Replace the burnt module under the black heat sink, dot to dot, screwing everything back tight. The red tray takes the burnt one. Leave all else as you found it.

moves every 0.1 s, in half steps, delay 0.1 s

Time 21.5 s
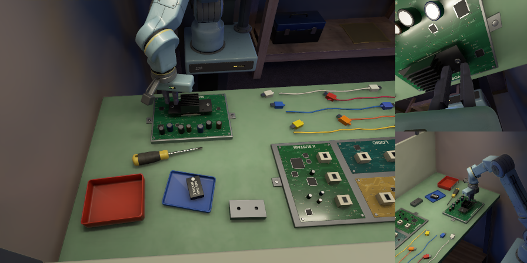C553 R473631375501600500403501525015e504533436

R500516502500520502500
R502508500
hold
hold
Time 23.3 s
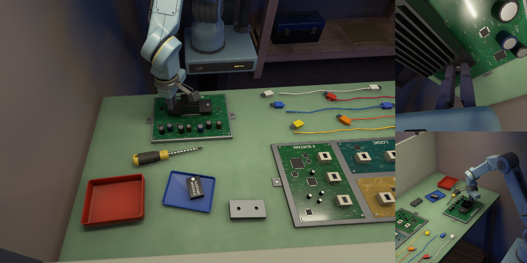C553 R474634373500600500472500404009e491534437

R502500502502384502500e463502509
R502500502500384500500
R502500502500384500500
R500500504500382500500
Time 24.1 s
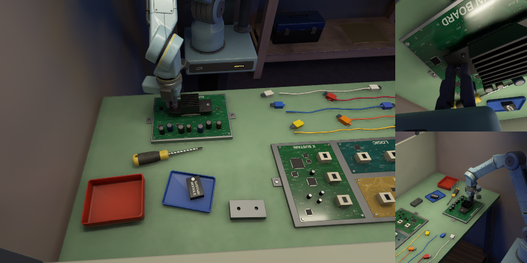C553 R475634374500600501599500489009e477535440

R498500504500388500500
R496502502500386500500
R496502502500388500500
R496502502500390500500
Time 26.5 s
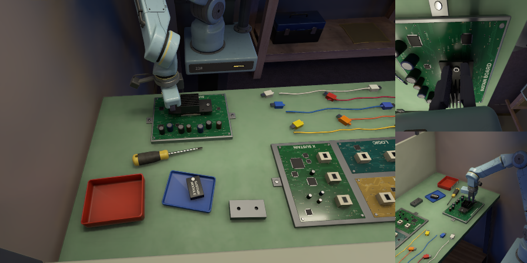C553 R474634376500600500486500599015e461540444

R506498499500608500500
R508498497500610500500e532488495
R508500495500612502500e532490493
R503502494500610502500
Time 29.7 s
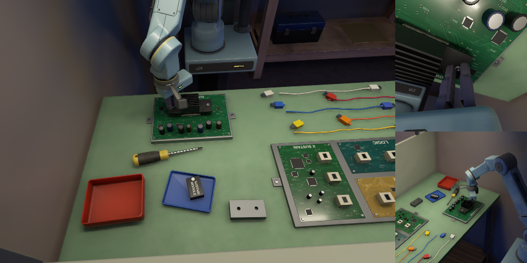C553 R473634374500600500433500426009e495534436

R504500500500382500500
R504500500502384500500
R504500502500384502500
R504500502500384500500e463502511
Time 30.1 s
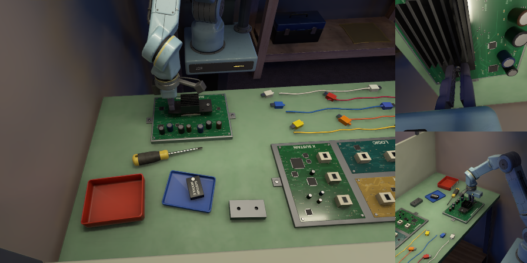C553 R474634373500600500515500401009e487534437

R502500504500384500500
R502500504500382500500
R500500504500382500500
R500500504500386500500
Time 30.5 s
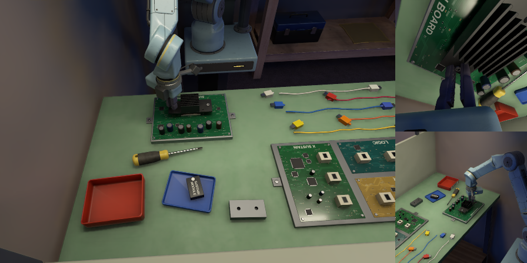C553 R475634374500600500586500449009e480535440

R500500504500388500500e465506509
R498500504500390500500
R498500504500388500500
R496500504500388500500
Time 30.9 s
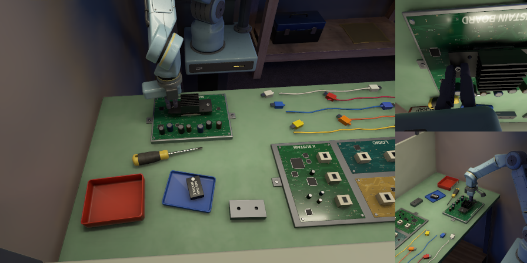C553 R475634375500600501595500531009e473536441

R496500504500390500500e463512509
R496500502500392500500
R496500502500392500500
R496500500500394500500
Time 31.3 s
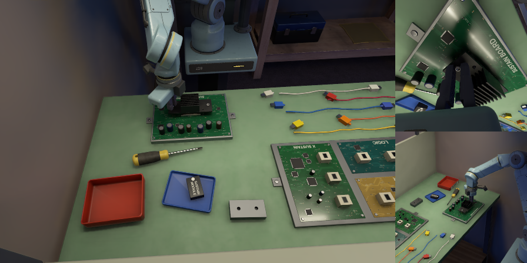C553 R475634375500600500540500592009e465538443

R496500500500394498500
R496500498500394498500
R496500498502394500500e460526504
R496500498502398500500e442540503
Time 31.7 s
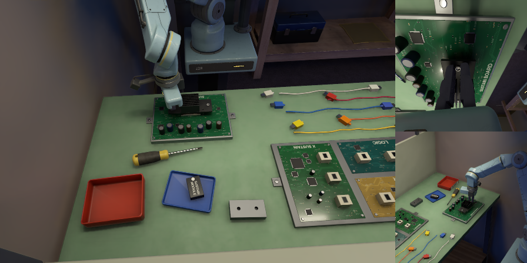C553 R474634375500600500462500592009e459541444

R498500498500418500500
R498500498500442498500e466526501
R498500500500472498500
hold
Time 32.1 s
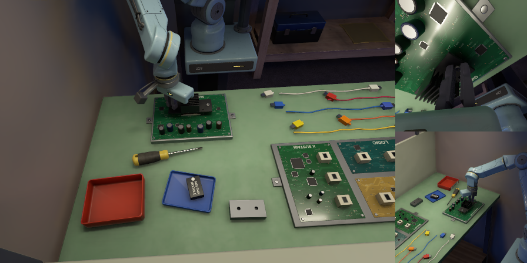C553 R473634375500600500415500553009e450548444

R500500500500500500500
hold
R498500500500506500510
R498500502500524500506
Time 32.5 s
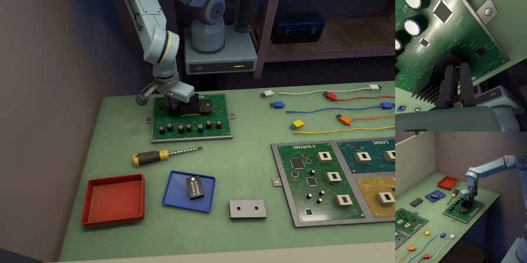C553 R473634375500600500413500550009e449549445

R499500506500548500500
R503500506500576500500e546464500
R504500504500598500500
R506498503500604500500
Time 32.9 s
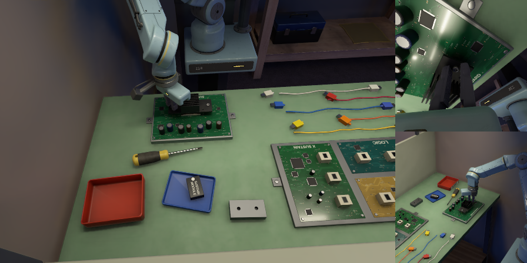C553 R473634376501600500436500577015e454545445

R504500504500606500500
R508498501500608500500
R508500499500604500500
R506500497500606500500
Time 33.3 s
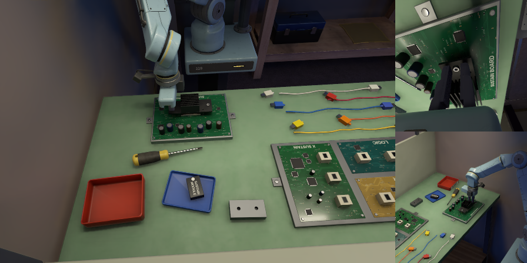C553 R474634376501600500511500599015e462540444

R506500495500610502500
R505498493500608502500
R503500494500610500500
R503500494500612500500
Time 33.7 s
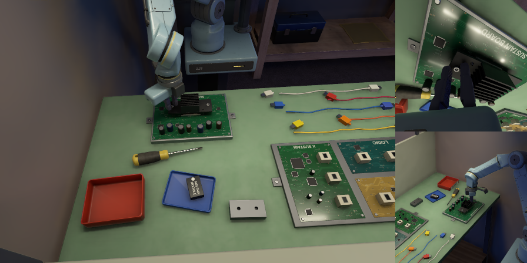C553 R475634376500600500580500560015e470537442

R501500494500612500500
R501500492500612500500
R497500492500614500500e527496492
R497500492500618500500e527496492
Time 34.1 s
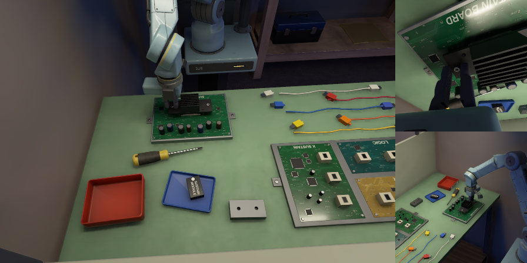C553 R476634374500600500598500481015e478535440

R495500494500618500500e529496491
R496500496500614500500
R492500499500616500500
R492500499500614500500
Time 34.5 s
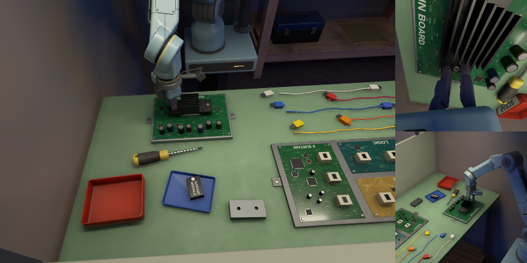C553 R475634373500600500546500411015e484534438

R494500499500616500500
R494500501500616500500
R492498503500618500500e528500494
R492500505500616500500e526500494
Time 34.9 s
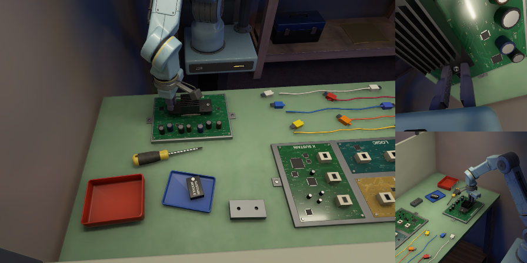C553 R473634373500600500461500408015e492534436

R495500507500618500500e532502493
R499502506500616500500
R499502508500614500500
R501500508500608500500
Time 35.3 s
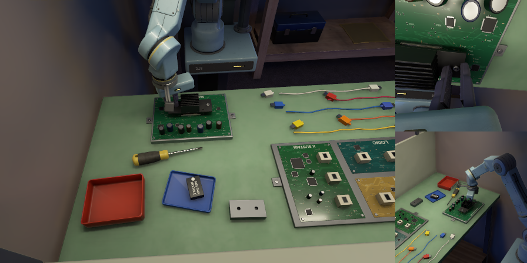C553 R472634374500600500404500471015e499534435

R502500504500582500500
R504500502500548500485
R504500500500502500500
R502500498500456500500
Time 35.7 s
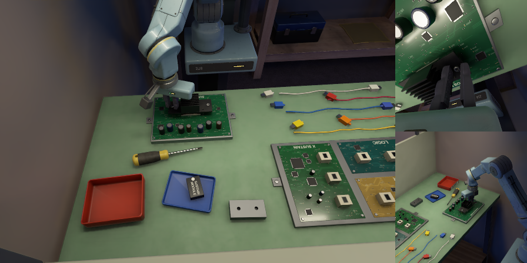C553 R472634375500600501405500533012e505535433

R500500498500414500500
R500500496500390500500e457492512
R502500496500384500500
R502500496500384500500
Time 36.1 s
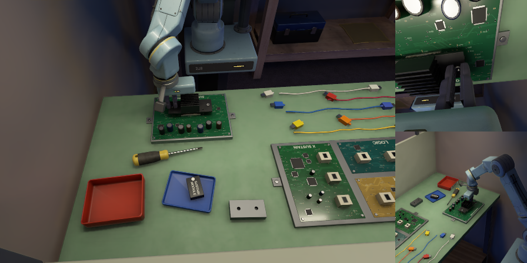C553 R473634374500600500402500478009e500534435

R502500498500384500500
R504500498500382500500
R504500500500382500500
R504500500500382500500
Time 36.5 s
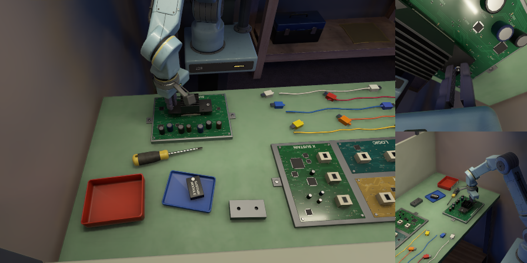C553 R473634373500600500454500411009e492534437

R504500502502384500500e461502509
R504500502502384500500
R502500502500384500500
R502500504500384500500
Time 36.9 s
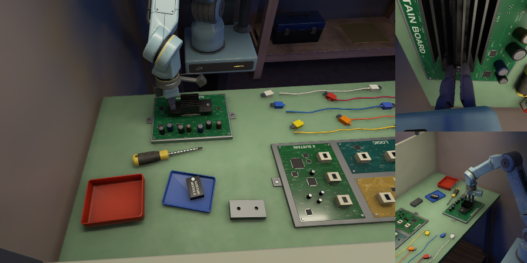C553 R474634373500600500541500409009e484534438

R502500504500382500500
R500500504500384500500
R500500504500388500500e465506509
R498500504500388500500
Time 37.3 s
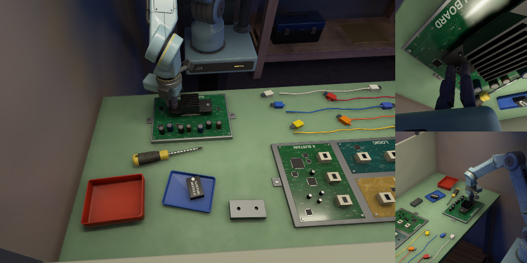C553 R475634374500600500596500473009e478535440

R498500504500388500500
R498500504500388500500
R496500502500390500500e463512509
R496500502500390500500
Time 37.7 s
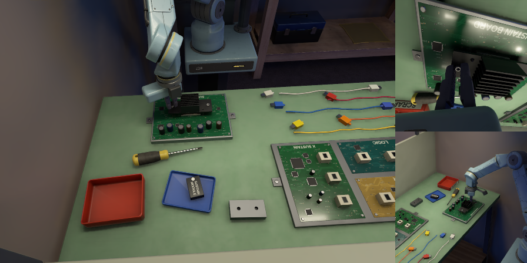C553 R475634375500600501584500555009e471536442

R496500502500392500500
R496500500500392500500
R496500500500394498500
R496498500500394498500e464518505
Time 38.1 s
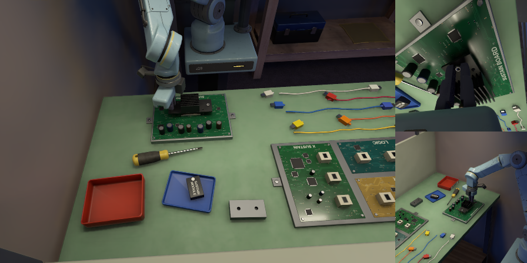C553 R474634376500600500517500599009e463539443

R496498498500394500500
R496498498500394500500e458526504
R498498498502402500500e446538503
R498498498502424500500e452536502
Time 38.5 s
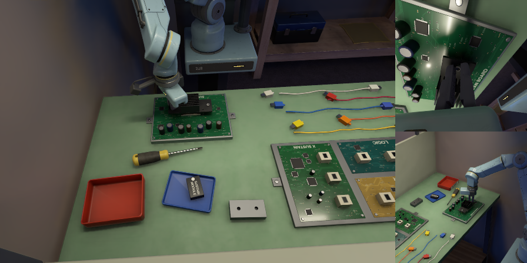C553 R473634375500600500440500580009e455544445

R498498498500450498500
R500498500500476498500
R500498500500494500500
hold
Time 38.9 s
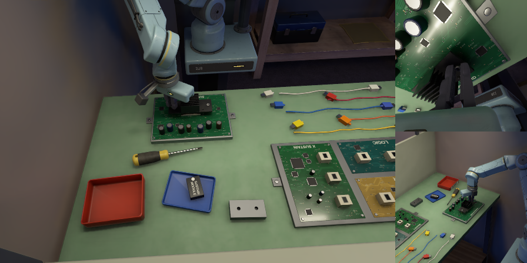C553 R473634375500600500413500550009e449549445

hold
R498498504500522500510
R497500506500548500506
R501500506500576500500e540466500
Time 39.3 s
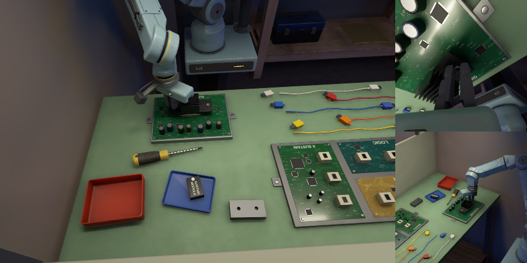C553 R473634375500600500420500559014e449548445

R504502504500596500500e558458497
R508498503500604500500
R504500504500604500500
R506500501500606500500
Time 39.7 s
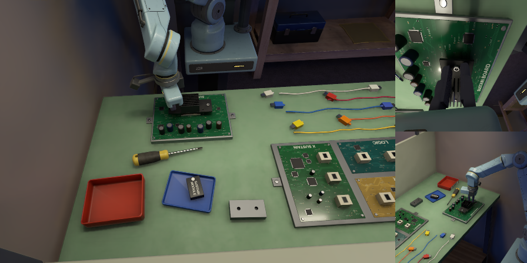C553 R474634376500600500478500598015e458541445

R508500499500606500500
R506500497500608500500
R506500495500610500500
R506500495500610502500e532490493
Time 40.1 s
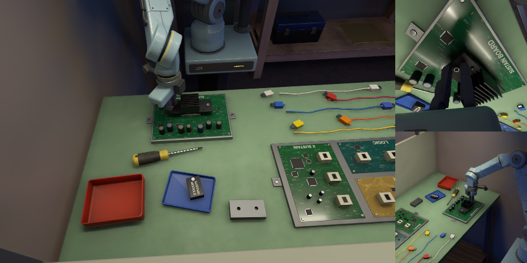C553 R475634376501600500555499583015e466538443

R506500495500612502500
R503500494500612500500
R501498492500612500500
R499500492500610500500
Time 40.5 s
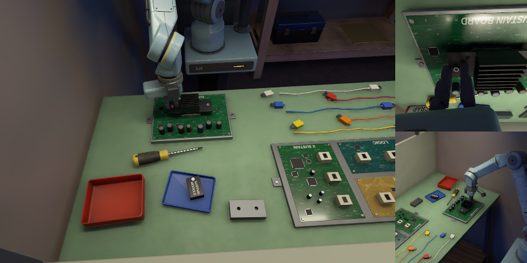C553 R476634375500600500599500513015e473536442

R499500492500612500500
R497500494500614500500
R495500494500618500500e527496492
R494500497500616500500
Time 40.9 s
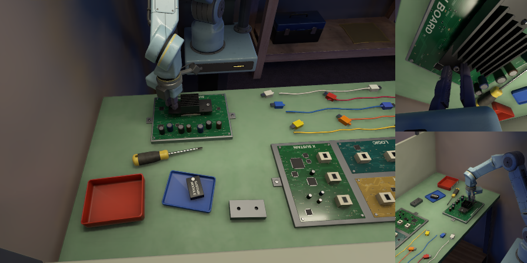C553 R475634373500600500575500434015e481534439

R492500497500618500500
R494500497500614500500
R494498499500618500500
R492500501500618500500
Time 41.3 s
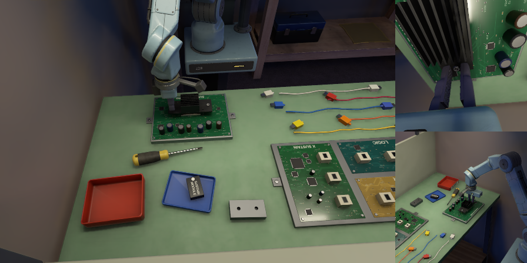C553 R474634373500600500496500400015e487534437

R492500503500616500500e526500494
R494500505500614500500
R495500507500618500500
R499500506500618500500
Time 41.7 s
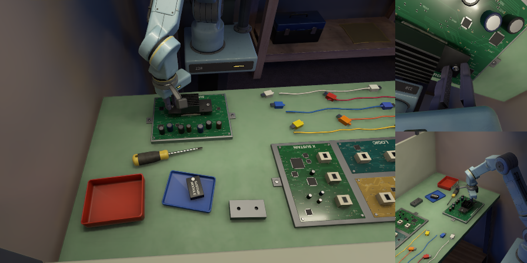C553 R472634373500600500420500440015e494534436

R499502508500616500500
R501502508500610500500
R503500506500588500500
R504500502500552500485e512500499
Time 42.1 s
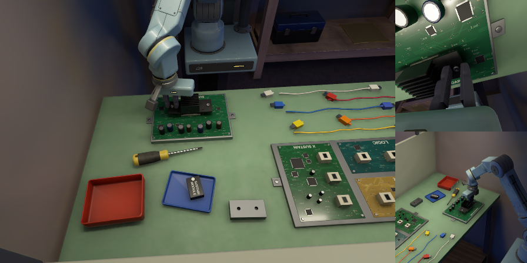C553 R472634375500600501402500520015e503535434

R502500500500504500500
R500500498500460500500
R500500496498420500500
R500500496500394500500
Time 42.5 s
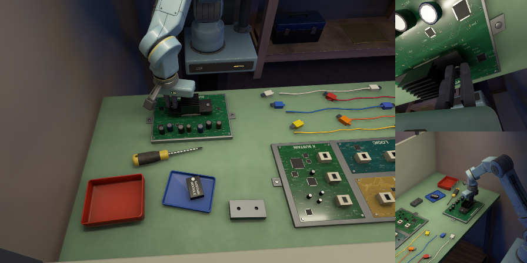C553 R473634375500600501401500513009e503534434

R502500496500382500500
R502500496500384500500
R502500498500382500500
R504500498500384500500e461500509
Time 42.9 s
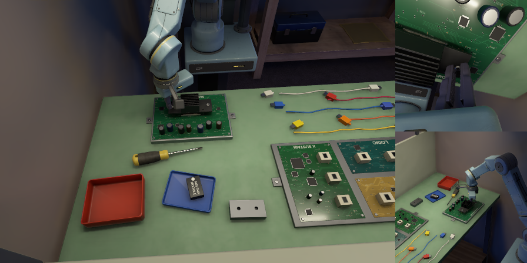C553 R473634374500600500427500432009e496534436

R504500498500386500500
R504500500500384500500
R504500500500384502500
R504500502500384502500
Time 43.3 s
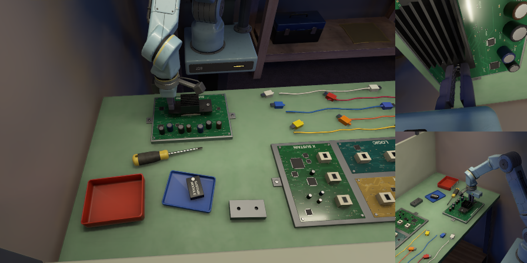C553 R474634373500600500506500400009e488534438

R504500502500384500500e463504509
R502500504500384500500
R502500504500384500500
R500500504500384502500
